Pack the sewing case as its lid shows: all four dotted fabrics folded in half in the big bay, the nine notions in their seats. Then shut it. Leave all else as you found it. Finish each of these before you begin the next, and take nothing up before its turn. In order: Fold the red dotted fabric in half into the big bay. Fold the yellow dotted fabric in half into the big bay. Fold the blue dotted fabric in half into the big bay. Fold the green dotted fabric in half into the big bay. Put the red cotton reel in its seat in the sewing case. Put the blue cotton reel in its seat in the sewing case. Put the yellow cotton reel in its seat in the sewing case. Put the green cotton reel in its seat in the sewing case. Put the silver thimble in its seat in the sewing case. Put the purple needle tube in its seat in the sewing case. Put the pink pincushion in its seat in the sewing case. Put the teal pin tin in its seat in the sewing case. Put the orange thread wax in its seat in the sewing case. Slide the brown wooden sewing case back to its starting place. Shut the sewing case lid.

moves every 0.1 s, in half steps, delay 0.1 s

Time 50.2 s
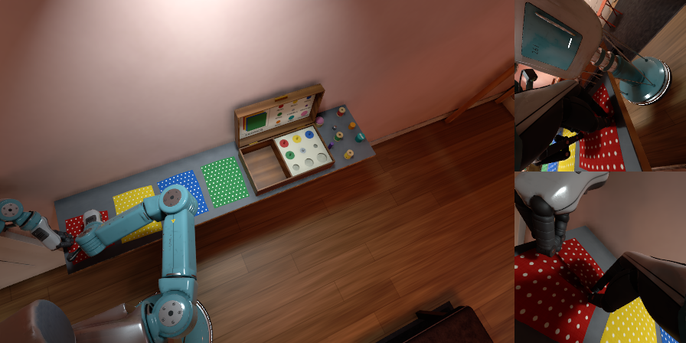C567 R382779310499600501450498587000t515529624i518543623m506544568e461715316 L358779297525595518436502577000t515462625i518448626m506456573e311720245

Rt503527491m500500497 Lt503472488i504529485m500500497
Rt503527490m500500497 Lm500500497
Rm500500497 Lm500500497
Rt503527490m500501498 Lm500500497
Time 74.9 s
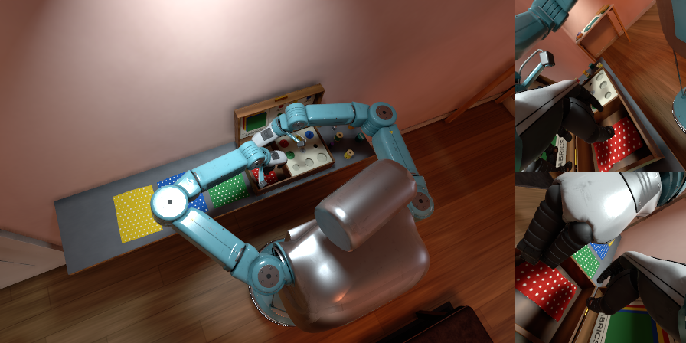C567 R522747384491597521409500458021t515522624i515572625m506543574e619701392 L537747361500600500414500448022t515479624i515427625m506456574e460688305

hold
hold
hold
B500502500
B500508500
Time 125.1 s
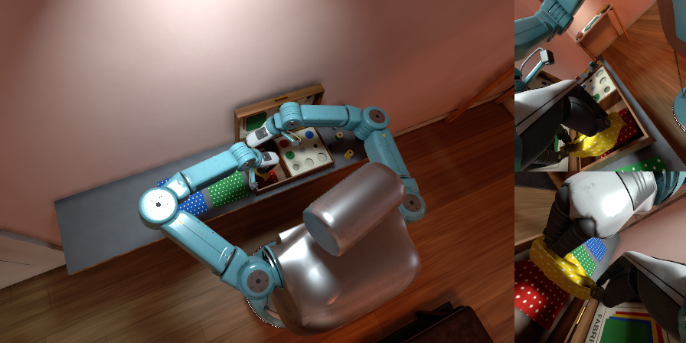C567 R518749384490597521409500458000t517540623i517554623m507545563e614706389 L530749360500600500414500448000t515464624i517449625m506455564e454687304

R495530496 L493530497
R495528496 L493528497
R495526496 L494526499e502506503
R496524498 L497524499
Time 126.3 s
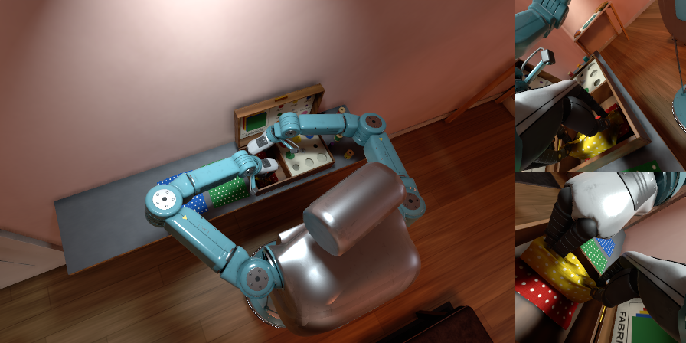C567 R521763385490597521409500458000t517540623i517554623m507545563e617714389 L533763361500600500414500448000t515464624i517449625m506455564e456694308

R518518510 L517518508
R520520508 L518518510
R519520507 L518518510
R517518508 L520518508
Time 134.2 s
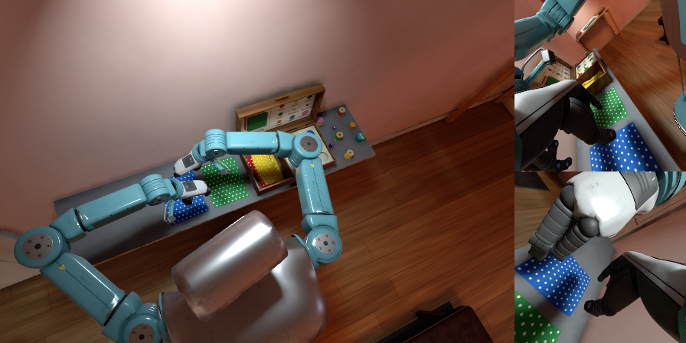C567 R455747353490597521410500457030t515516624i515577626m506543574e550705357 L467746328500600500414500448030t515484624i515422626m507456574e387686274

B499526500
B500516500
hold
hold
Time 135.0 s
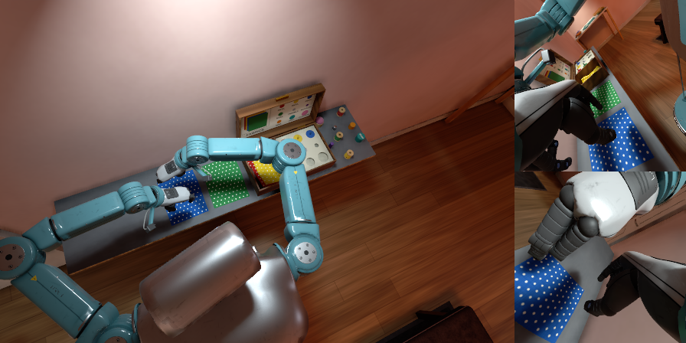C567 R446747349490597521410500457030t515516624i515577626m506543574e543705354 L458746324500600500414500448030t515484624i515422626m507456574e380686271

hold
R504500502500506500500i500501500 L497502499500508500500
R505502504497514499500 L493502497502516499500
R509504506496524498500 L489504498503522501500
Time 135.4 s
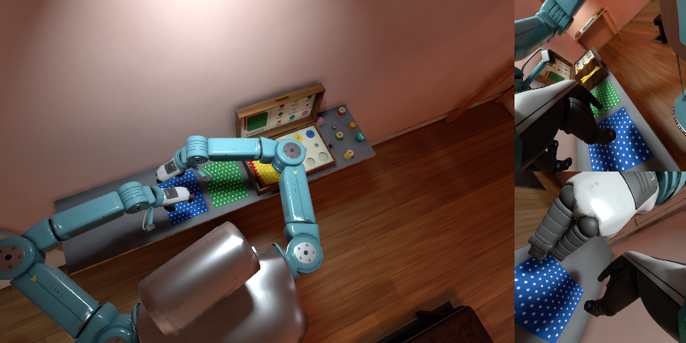C567 R447747349491597521408500460030t515516624i515578625m506543574e544705354 L458747324500600500413500452030t515484624i515422626m507456574e379687271

R511504509494528499500 L487508499503528501500
R514504510496530501500 L486508500503530501500
R513508508496532501500 L486510500503532501500
R513510506494532499500 L486510500503532501500
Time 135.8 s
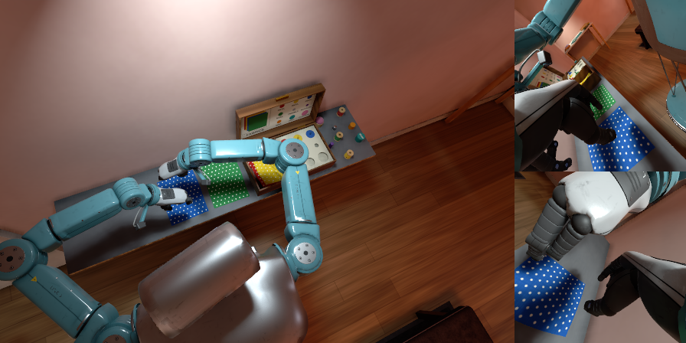C567 R449748350495598518402499479030t515516624i515578625m506543574e546705354 L455748324500600502405501470030t515484624i515422626m507456574e378693271

R514510507494530499500 L484512501503532501500
R516512506496530501500 L485512503503532501500
R515514505496532501500 L485514503503532501500e507516510
R514516503496532501500 L485516503501530502500e508514512
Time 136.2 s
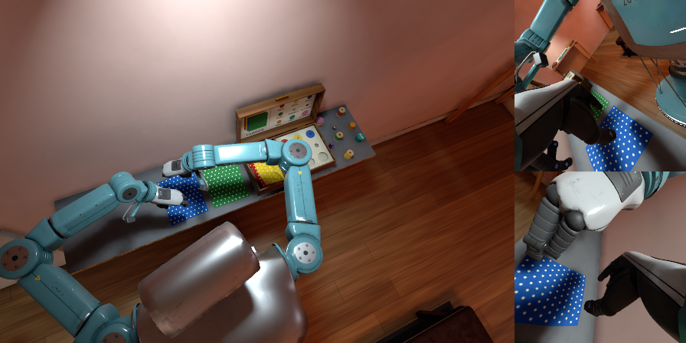C567 R452750352499599515400499502030t515516624i515578625m506543574e549706354 L452750324501600504400501493030t515484624i515422626m507456574e379698272

R514516503496530501500 L484516505502530499500e509516513
R514518503496530501500 L486518507502532499500
R514518500496530501500e504504499 L484518508503532501500
R513518498497530502500 L484520508503532501500
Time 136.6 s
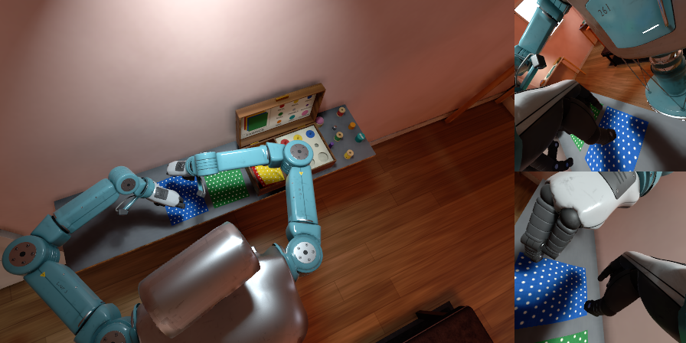C567 R455754352502599512402499522030t515516624i515578625m506543574e550707354 L449753325502600505401502513030t515484624i515422626m507456574e380700274

R513518498497530502500 L484520508502530499500
R513522498496530501500 L487522509502530499500
R513522498497532502500 L485520510503532501500
R514522496497532502500 L486522512503532501500
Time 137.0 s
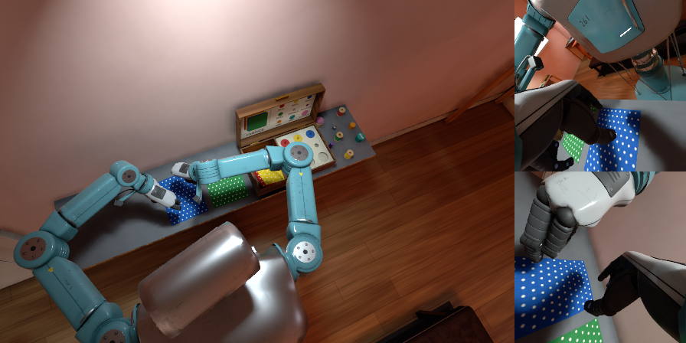C567 R458758352503600508411499545030t515516624i515578625m506543574e550710354 L446758327504600506407502537030t515484624i515422626m507456574e384705279

R514522496497530502500 L486522512502532499500
R511524495497530502500 L487524513502530499500
R512526492497530502500 L487524513502530499500e525508524
R512526492498532504500 L488526515502534499500e529506526
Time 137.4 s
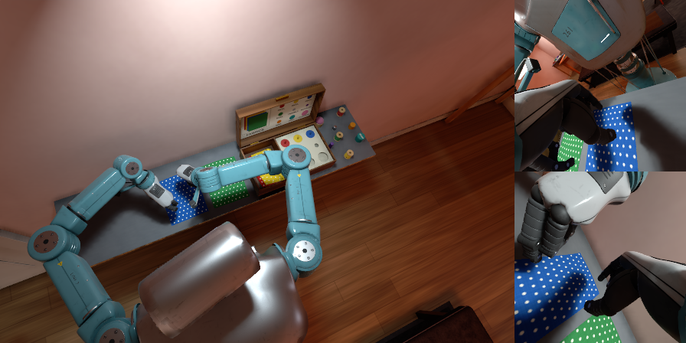C567 R461763350502600505423498564030t515516624i515578625m506543574e549715353 L443763330507600506418502558030t515484624i515422626m507456574e389708283

R512526492498534504500 L489526517502536499500
R511526491496536505500e487520494 L489528519502536499500
R511526491496536505500 L489528519503536498500
R511528491498530504500 L491528515502530499500
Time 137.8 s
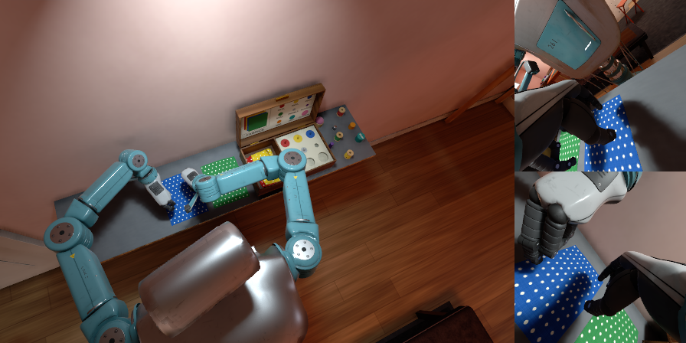C567 R463768349500600503442498581030t515516624i515578625m506543574e547720352 L440769333510599505436502577030t515484624i515422626m507456574e397711289

R507530493498522501500 L493528512502522499500
R502530496 L496530508
R500530500 L498532501501504502500
R500528500 L502528499
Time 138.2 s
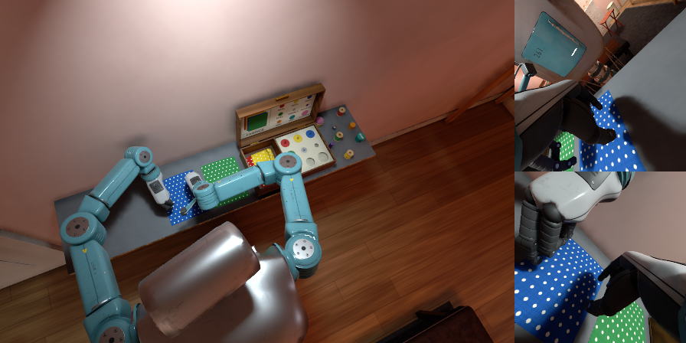C567 R464775347499600502453498588030t515516624i515578625m506543574e546724350 L439775335512599505447502585030t515484624i515422626m507456574e401714292

R500522500 L500524500
R500516500 L498518501
R500514500 L500512500
L500508500
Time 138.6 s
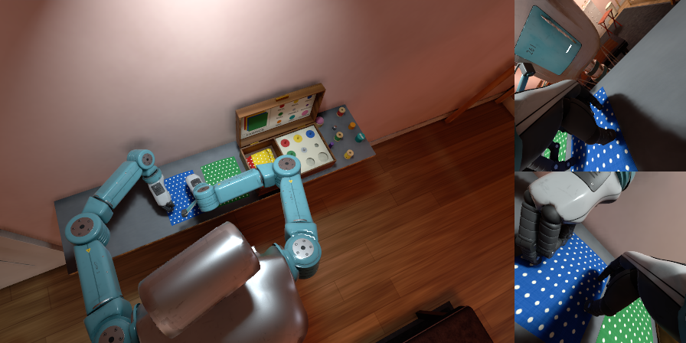C567 R464779347499600502453498588030t515516624i515578625m506543574e546726350 L439779335511599505447502585030t515484624i515422626m507456574e402716292

R501508502 Lt500501500
hold
hold
R503506498t500503500i500497500 L501506497t500498500i500503500
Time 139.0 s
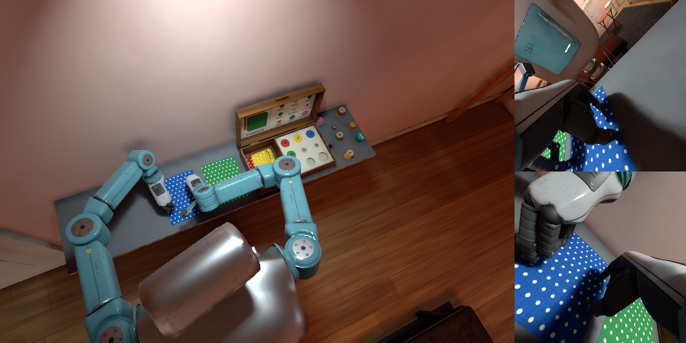C567 R464779347499600501453498588031t515515624i515578625m506543574e546726350 L439779335511599505447501585030t515484624i515422626m507456574e402716292

R504506495500500500500t500505500i500495500 L504506495t500496500i500506500
R504506492i500495500 L503506493
R506506494t501504500i500495500 L504506492t500495500i500506500
R504506495t501504500i500495500 L503506493t501495500i501506500
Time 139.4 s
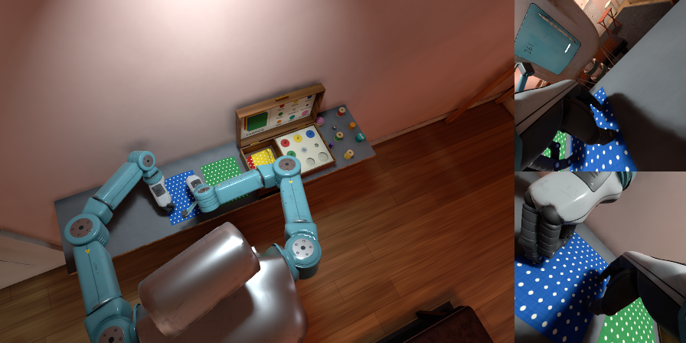C567 R465779346499600501453499588024t515520624i515574626m506543574e546727350 L440779334511599506447501585028t514484624i515426626m507456574e401716291

R503506493t500503500i499495500 L503506491t501495500i500506500
R504506492t500503501i500494500 L503506491t501495500i500507500
R504506492t500503501i500494500 L502506492t501495500i500507500
R504506492t500503500i500493499e498498501 L502506492t501494500i501507500
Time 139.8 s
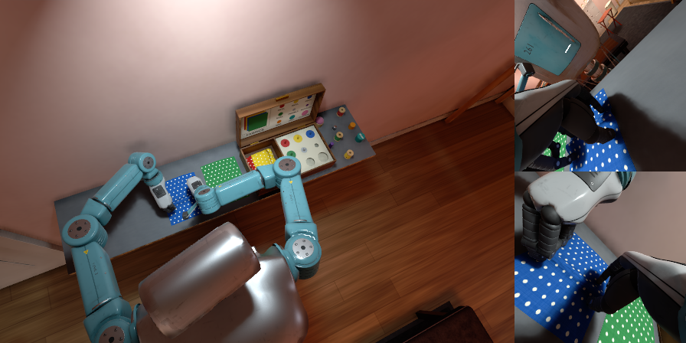C567 R465779345499600501453498588016t515525624i515568626m506543574e546727349 L441779333511599505447501585022t514482625i515433626m507457574e400716290

R504506492t500504500i500494500 L502508492t501494500i501507500
R504506492t500503500i500494500 L502508492t501494500i501508500e493496497
R504506492t501502501i501495500 L502508492t501493500i501508500
R504506492t501503500i501492499 L500508493t500493499i501508499
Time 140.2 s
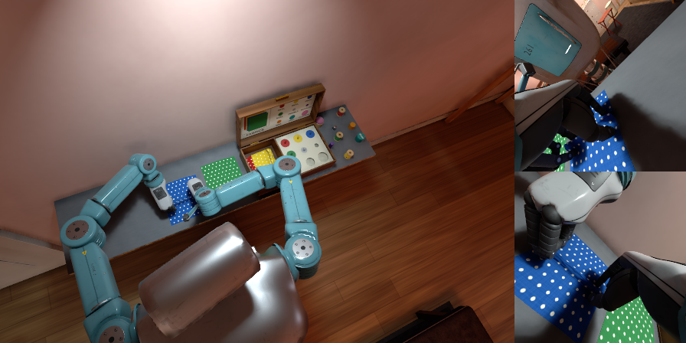C567 R466779344499600501453498588008t514530624i515563626m506543574e546727350 L441779332511599505447501585015t515478625i515439626m507456574e399716290

R504506492t500503500i501492499 L500508493t500493500i501509499
Rt500503501i500494500 Lt500494500i501508499
Rt500502501i501494500 Lt501494500i501507499
Rt500504500i501493499 Lt502493500i501505499
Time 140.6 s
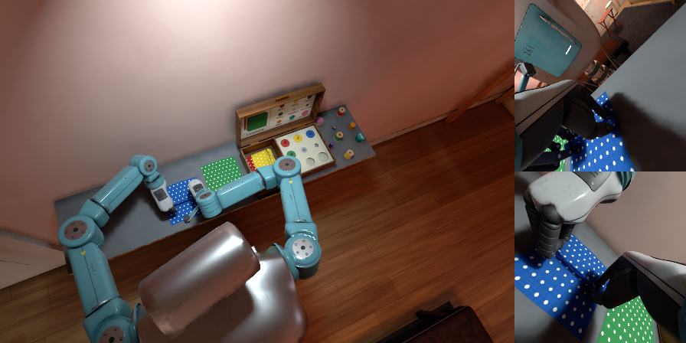C567 R467779343499600502453498588000t515535624i516557626m506543574e546727350 L442779330511599505447501585004t513471625i517449625m507456574e398715290

Rt500505500i501492498 Lt502492499
Rt501505500i501494498 Lt502491499
Rt501504499i501496499 Lt502490499
Rt502511496i502488496m500500498
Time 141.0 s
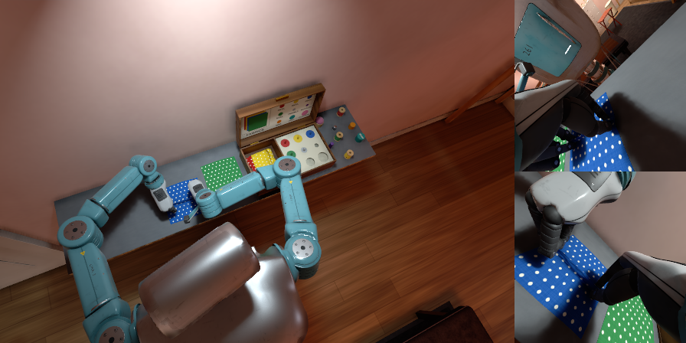C567 R467779342499600501453498588000t514538625i517552626m506543574e546727350 L441779330511599506447501585000t514468625i518454624m507456574e398715290

Rt502518493i503481492m500500497 Lt502490499
Rt503520492i504480491m500500497 L501508497t502489499
Rm500500497 Lt502489497i501506498
Rm500500497 Lt503482494i502513495m500500497
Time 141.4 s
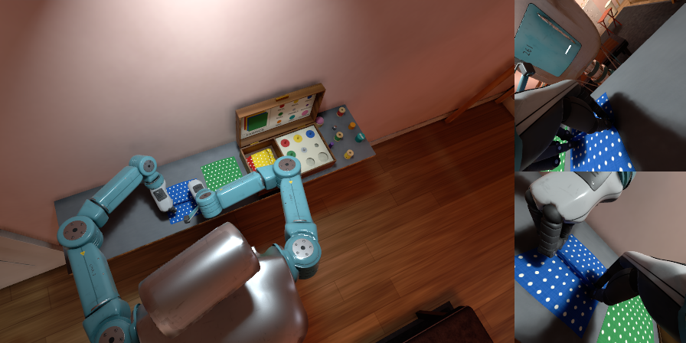C567 R467779342499600501453499588000t514538625i517550625m506543571e546727350 L441779330511599506447501585000t513465626i517452625m507456574e398715289

R501506502m500500497 Lt503476491i503519491
Rm500500497 Lt503475491i503519491m500500497
Rm500500497 Lm500500497
Rm500500497 Lm500500497
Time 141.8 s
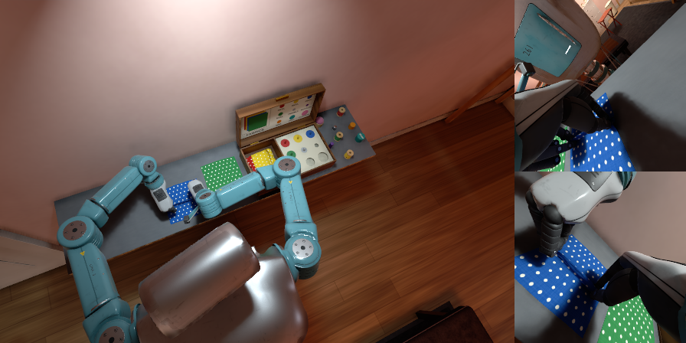C567 R467779342499600501453499588000t513537625i517550625m506544567e546727350 L441779330511599506447501585000t514465626i518452625m507456571e398715289

Rm500500497 Lm500500497
Lm500500497
Rm500501498 Lm500500497
Lm500500497
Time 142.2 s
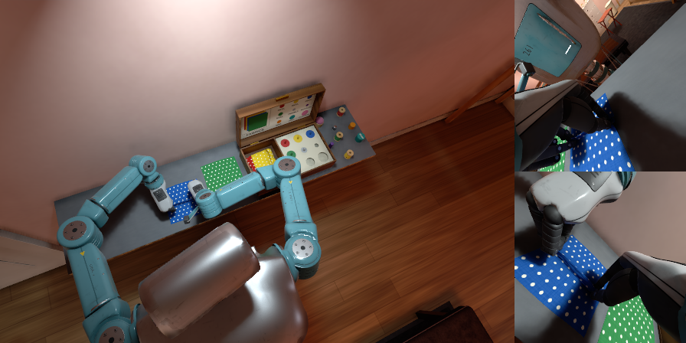C567 R467779342499600501453499588000t513537624i517549625m506544564e546727350 L441779330511599506447501585000t513465626i517452625m507456567e398715289

Rm500501499 Lm500500497
Lm500499498
Lm500499498
R501504502t504519494i503483493 L500506500t503477492i503518492m500499499
R501498502t504518494i503484493 L500500500t503478492i503517492
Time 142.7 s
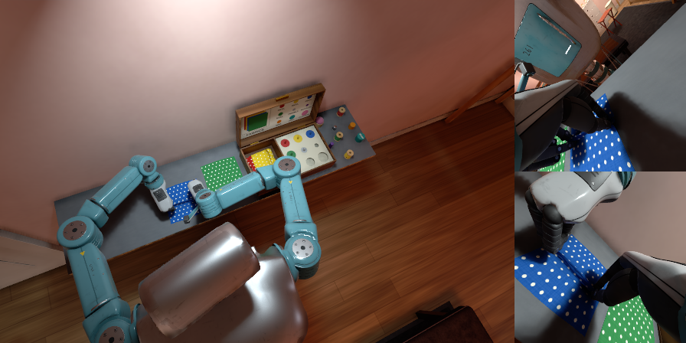C567 R467779342499600501453499588000t513537624i517549625m506545563e546727350 L441779330511599506447501585000t513465626i517452625m507455563e398715289

R501490502i503485494 L502492499i503516493
R501480502t504519494i503485494 L502480499t503479493
R500472500i503485494 L500472500i503515493
R500472500 L497472499t503484495i502511495
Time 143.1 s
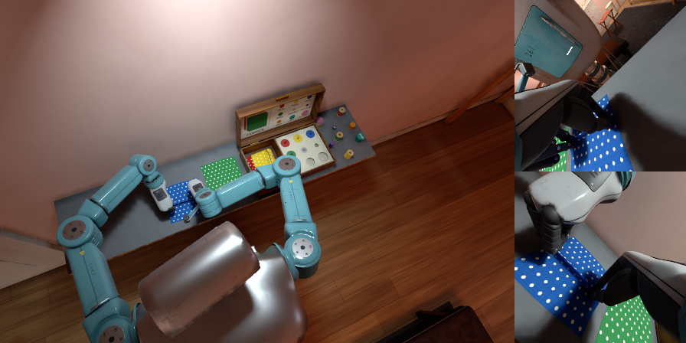C567 R467776342499600501453498588000t512537625i517549625m506545563e546726350 L442776330511599505447502585000t513465626i517452625m507455563e397714289

R500472500i503485494 L499474498t502488497i501507497
R500472500t504518494 L500472500m500500501
R500472500e496480505 L500470500
R500472500 L500472500t503489497m500500502
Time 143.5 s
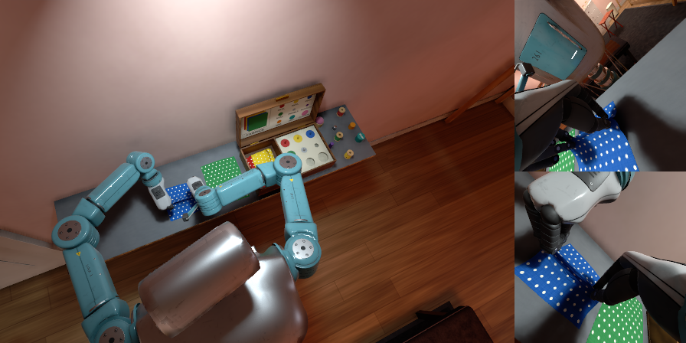C567 R467771342499600501453498588000t512537625i517549625m506545563e546724351 L441771330511599505447502585000t513464625i517450625m507455563e396712289

R500474500 L500476500
R500480500 L500480500
R501486502 L500486500
L500494500
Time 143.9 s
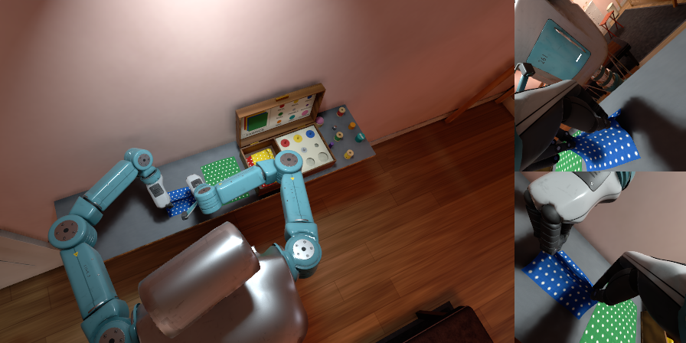C567 R467765342499600501453499588000t512537625i517549625m506545563e545720352 L441766330511599505447502585000t513464626i517450625m507455565e396709289

hold
hold
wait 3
L501502502
hold
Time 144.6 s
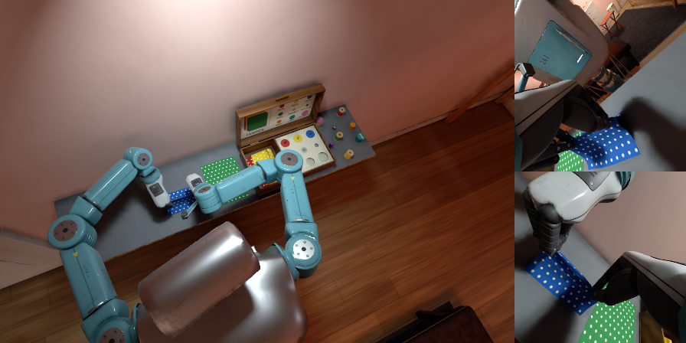C567 R467765342499600501453498588000t512537625i517549625m506545563e545720352 L442765330511599505447502585000t513464626i517450625m507455565e396709289

Ri503486494
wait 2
R499490498 L502488499
R501476497499500498500 L501476497
R502464496 L501464497503500501500e493474497
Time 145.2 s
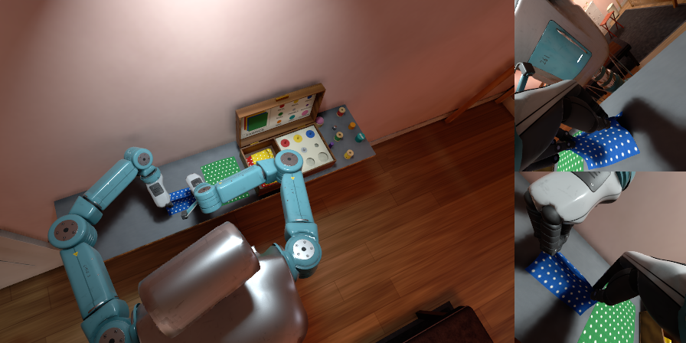C567 R467763342499600501453499588000t512537625i517549625m506545563e545719352 L442764330511599505447502585000t513464626i517450625m507455565e396708289

R501460497497500499500 L501458497
R500460500 L502458496501498502500
R499466503499496498500 L504464495501494502500
R497470509502484496500 L509470492501482502500
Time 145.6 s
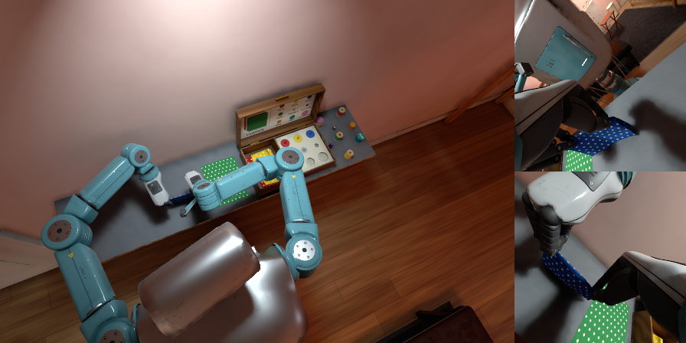C567 R467755342500600500452500588000t512537625i517549625m506545563e545715353 L442755329510599506446500584000t513464626i517450625m507455565e394703288

R495474515502470496500 L512474490498472501500
R495476518502464496500 L514476488497464499500
R492478517502464496500e525474505 L517476489497462499500e473484477
R491478515505464497500 L517478489498464501500
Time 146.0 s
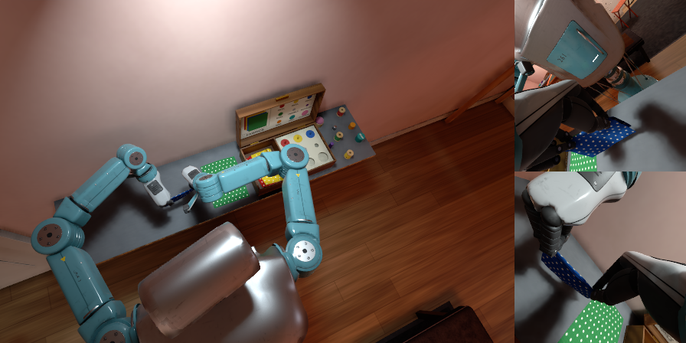C567 R466750345503600502435500576000t512537625i517549625m506545563e549710354 L445750327508599508430500571000t513464626i517450625m507455565e389701284

R490478514505466497500 L517478489498466501500
R492480513503468498500 L518480491498468501500
R490480514503468498500 L517480493498468501500
R490482514503468498500 L517482493498468501500
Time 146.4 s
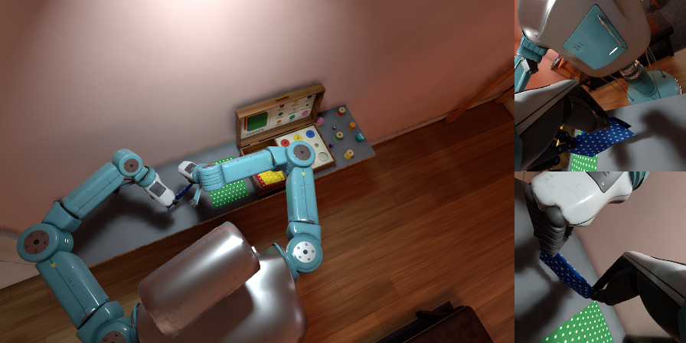C567 R464746348504600506419500558000t512537625i517548625m506545563e552707354 L448745325504600508414500552000t513464626i517450625m507455565e385698280

R489482509503468498500 L520482494499468498500e486482483
R488484508503468498500 L518484495499468498500
R488484508504468499500 L519486497497468499500
R488486508504468499500 L521488498497468499500
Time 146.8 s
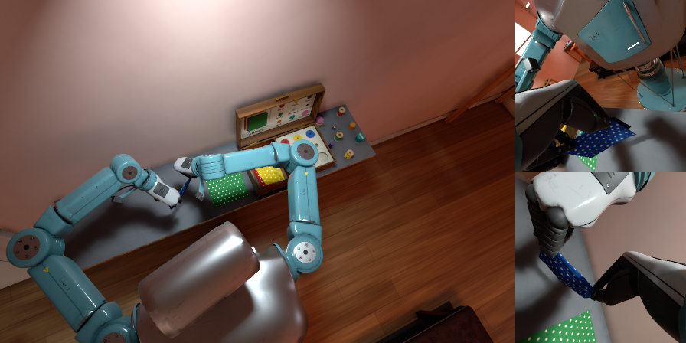C567 R462742350504600509408500540000t512537625i517548625m506545563e553705354 L452742324503600508406500533000t513464626i517450625m507455565e383695278

R490488507504468499500 L521486498498468501500
R489490505504468499500 L521486498500468500500
R488490503506468498500 L522490500499468498500
R488490503506468498500 L520492501497466499500e501472494
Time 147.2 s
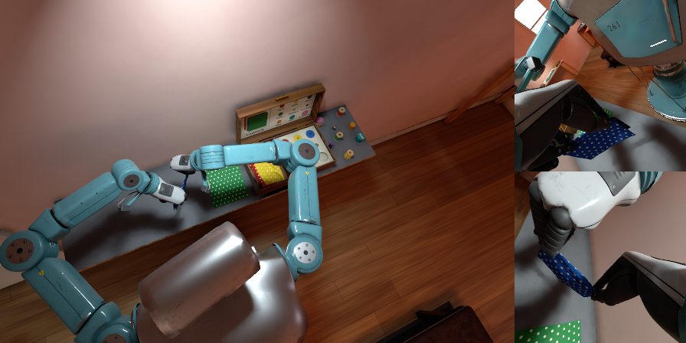C567 R459739352502599513401500515000t512537625i517548624m506545563e553704354 L456739324501600507400500507000t513464625i517450625m507455565e382691275

R488492503504468499500 L519492504497466499500
R488492500504468499500 L519490504500468500500
R488494500506468501500 L522492505499468498500
R488496500506468501500 L520494506497468499500
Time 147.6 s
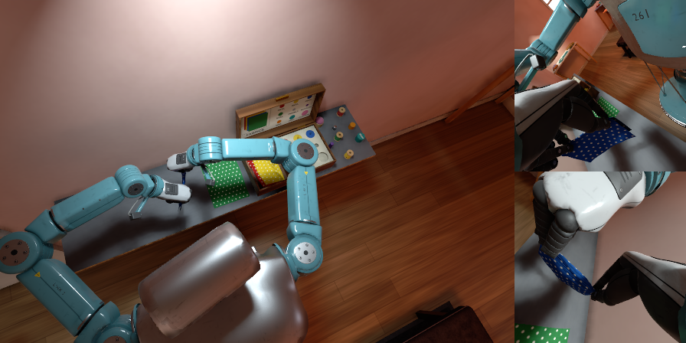C567 R457737352499598517400500492000t511537625i517548624m506545563e551704354 L461737325499600506401500483000t513464625i517450625m507455565e383685275

R490498499504468502500 L520496508497468499500
R491496497504468502500 L520496508499468498500
R491496497506468501500e488498500 L520498508499468498500e516462502
R491498497504474499500e488496500 L516498506499474498500
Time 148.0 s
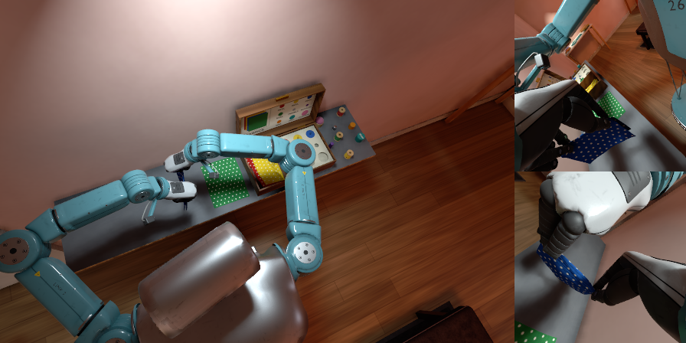C567 R455737352493598519404499471000t511537625i517547624m506545563e550705354 L464737326499600504407500463000t513464625i517450625m507455565e384681275

R493500497503482501500e493500500 L511498505500482500500
R496500498501490502500 L506500501500490500500
hold
R500500500
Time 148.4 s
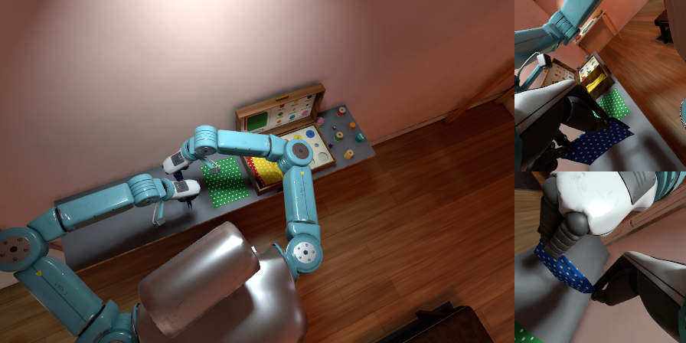C567 R453736351490597520409499458000t511537625i518547624m506545563e548705354 L467736327498600503413500450000t513464625i517450625m507455565e387675276

hold
hold
hold
hold
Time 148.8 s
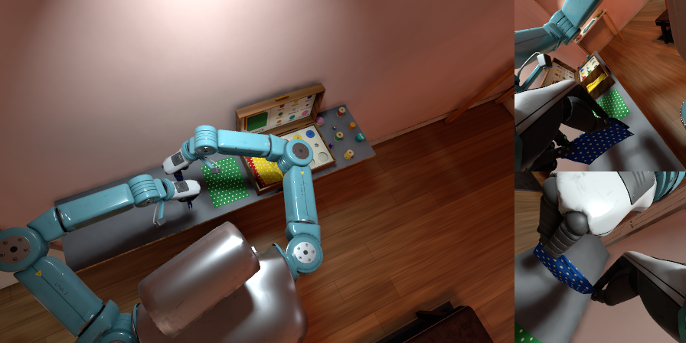C567 R453736351490597520409499458000t511537625i518547624m506545563e548705354 L467736327498600503413500450000t513464625i517450625m507455565e387675276

B500499500
B500494500
B500486500
B501475500
